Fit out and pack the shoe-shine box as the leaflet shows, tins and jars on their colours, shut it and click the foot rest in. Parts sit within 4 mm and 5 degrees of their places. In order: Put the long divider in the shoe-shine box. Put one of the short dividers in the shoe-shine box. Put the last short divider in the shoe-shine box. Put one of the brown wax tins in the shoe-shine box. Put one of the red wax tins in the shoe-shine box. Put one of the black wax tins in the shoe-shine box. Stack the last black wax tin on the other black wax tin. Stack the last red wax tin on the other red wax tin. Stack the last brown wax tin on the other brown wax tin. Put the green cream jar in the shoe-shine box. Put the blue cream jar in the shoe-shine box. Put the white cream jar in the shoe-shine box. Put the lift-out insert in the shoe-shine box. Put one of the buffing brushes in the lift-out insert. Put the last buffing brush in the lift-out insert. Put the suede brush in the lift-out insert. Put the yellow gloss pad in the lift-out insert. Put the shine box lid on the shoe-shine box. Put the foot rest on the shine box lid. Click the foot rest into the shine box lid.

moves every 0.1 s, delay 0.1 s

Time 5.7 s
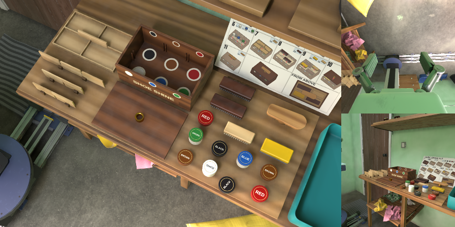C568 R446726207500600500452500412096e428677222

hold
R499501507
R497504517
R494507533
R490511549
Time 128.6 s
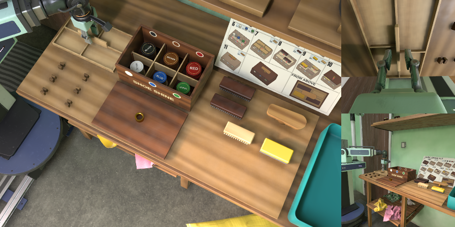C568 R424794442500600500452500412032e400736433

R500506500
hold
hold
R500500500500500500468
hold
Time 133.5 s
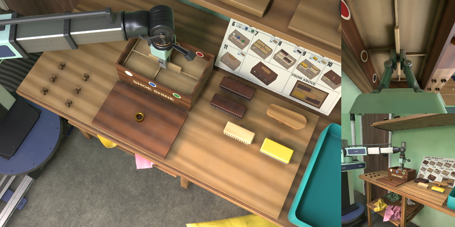C568 R488781407501600501452501412007e463726406

hold
hold
R500501500500500500513
hold
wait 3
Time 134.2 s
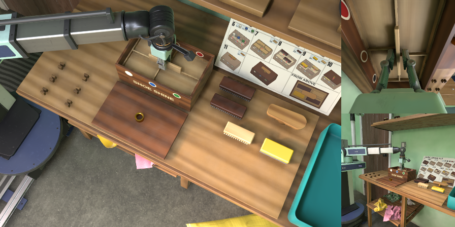C568 R488781407501600501452501412020e463726406

hold
R500495500
R500486500
R500475500
R501465499
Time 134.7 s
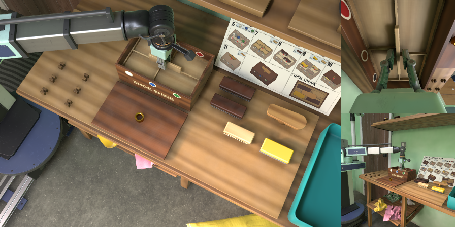C568 R488780407501600501452501412020e463725406

R507465496
R518473489
R532485481500500500536
R546496472
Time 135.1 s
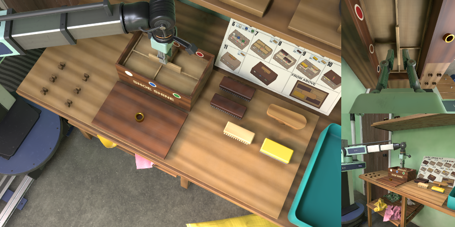C568 R490769406501600501452501412020e465716405

R556503467
R561507464
R563508463499500500500
R563507462
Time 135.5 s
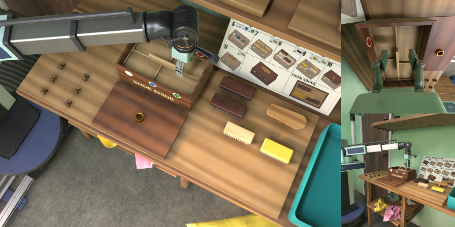C568 R507769395501600501452501412057e482715396

R562509462
R561511463
R558519465
R553529468
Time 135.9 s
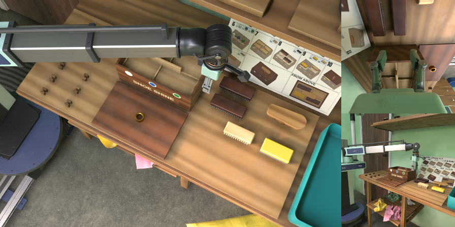C568 R527772382500600500452500412056e502717384

R543535475
R530533482
R518524489
R508514495
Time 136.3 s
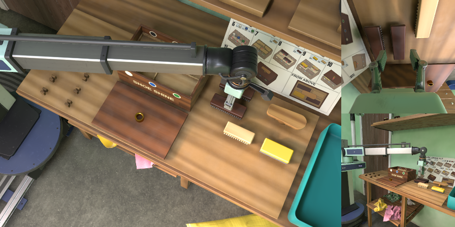C568 R543782373500600500452500412057e518726376

hold
hold
hold
R500507500
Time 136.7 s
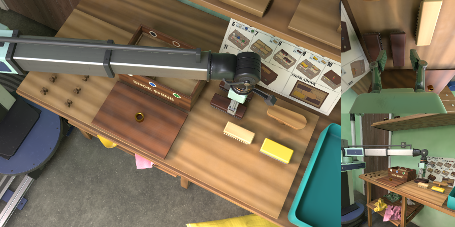C568 R545785371501600500452500412057e520729374

R500515500
R500523500
R500527500
R499525500
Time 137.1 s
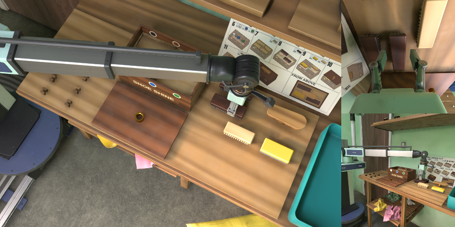C568 R545790371501600500452500412056e520733375

R500521500
R500514500
hold
hold
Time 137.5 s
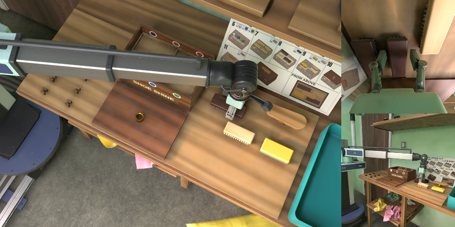C568 R545797371501600500452500412057e519740375

hold
R500500500500500500471
hold
hold
hold
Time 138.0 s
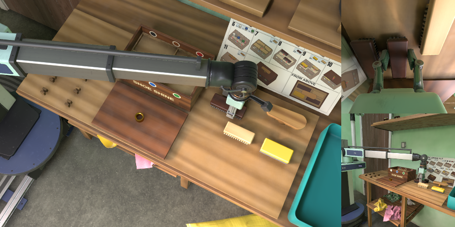C568 R545797371501600500452500412041e519740375

hold
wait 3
R500490501
R500478501
R500462500
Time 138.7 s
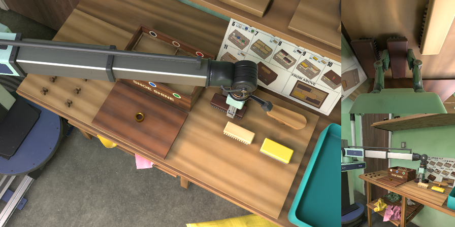C568 R545796371501600500452500412041e519740375

R499450500
R496443501
R490441504
R478445508
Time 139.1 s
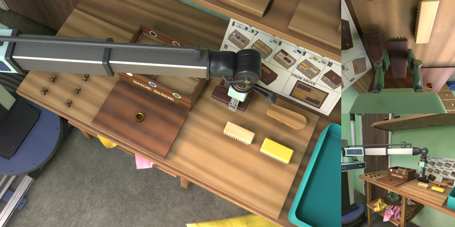C568 R544780371501600500452500412041e519727375

R466453513
R453467518
R444481521
R439493523
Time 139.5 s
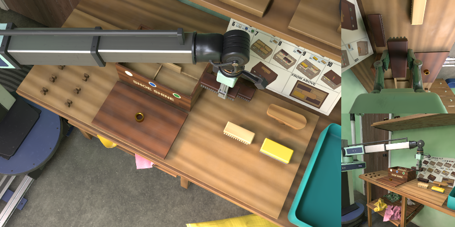C568 R533765376501600500452500412041e510712378

R437499523
R439503523
R443507522
R453509517
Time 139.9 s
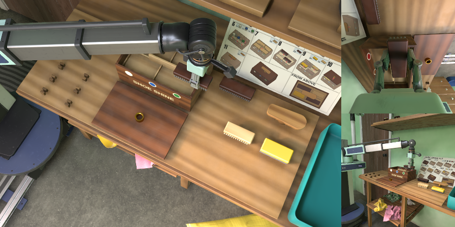C568 R512764385501600500452500412041e489711386

R466509512
R481506507
hold
hold
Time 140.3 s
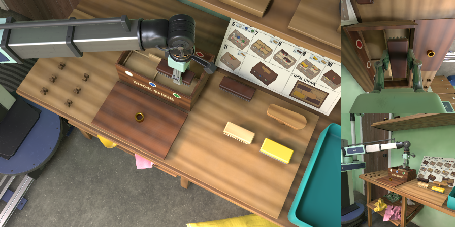C568 R501767389501600500452500412041e476714390

R499500500
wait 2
R500508500
R500516500
R500525500
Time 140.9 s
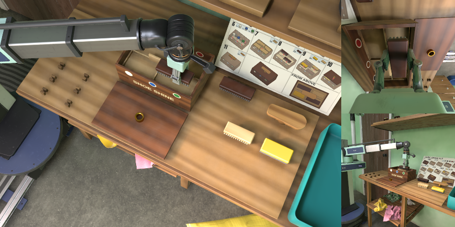C568 R501767389501600500452500412041e476714391

R500530500
R500530500
R500527500
R500518500
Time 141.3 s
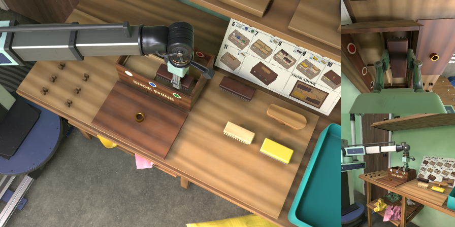C568 R501777389501600500452500412041e476722391

hold
hold
hold
R500501500499500500510
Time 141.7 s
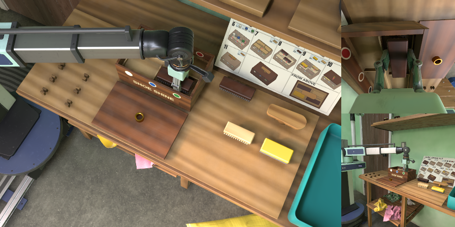C568 R501781389501600500452500412041e476726391

R500501500499500500506
hold
hold
R500498500
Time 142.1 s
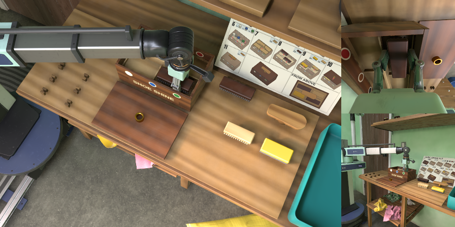C568 R501781389500600499452499412047e476726391

R500490500
R500480500
R502469501
R506463501
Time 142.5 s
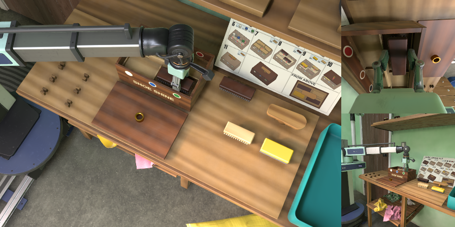C568 R501778389501600499452499412047e476724391

R520471502
R536483503500500500509
R552497505
R563505506
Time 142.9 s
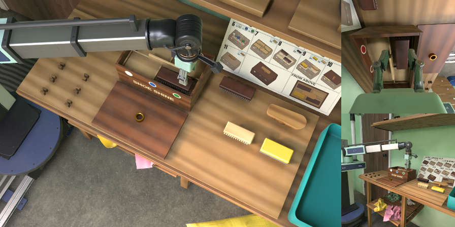C568 R508769389501600499452499412052e481715391

R569511506501500500500
R570516506
R564526506
R554534505500500500500
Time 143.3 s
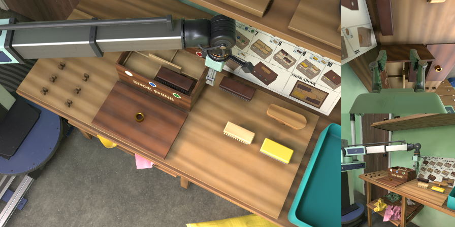C568 R531772391500600500452500412056e503717392

R538537504
R525532502
R512520501
hold
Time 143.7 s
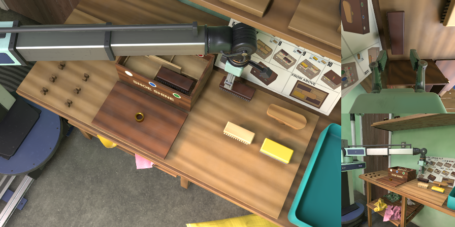C568 R544784392500600500452499412056e518727393

hold
hold
R500508500
R500515500
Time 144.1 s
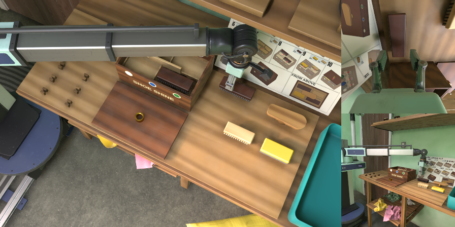C568 R544785392500600500452500412056e519729393

R500523500
R500527500501499500500
R500526500
R500521500
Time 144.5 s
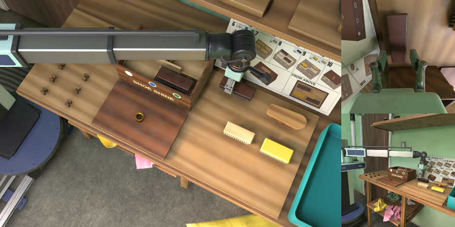C568 R544791392500600500452500412056e519735393

R500514500
hold
hold
hold
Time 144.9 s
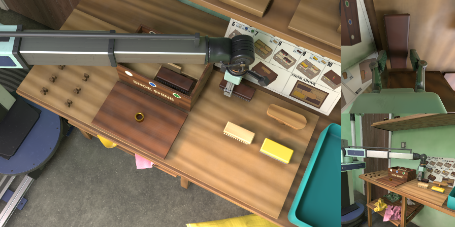C568 R544797392500600500453500412056e519740393

R500500500500500500471
hold
hold
hold
hold
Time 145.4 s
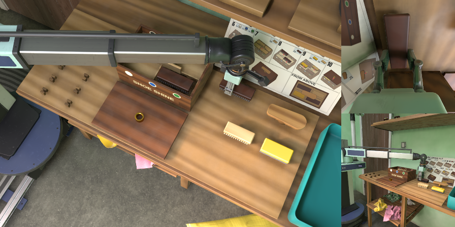C568 R544797392500600500453500412041e519740393

hold
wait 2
R500489500
R500476500
R500459500
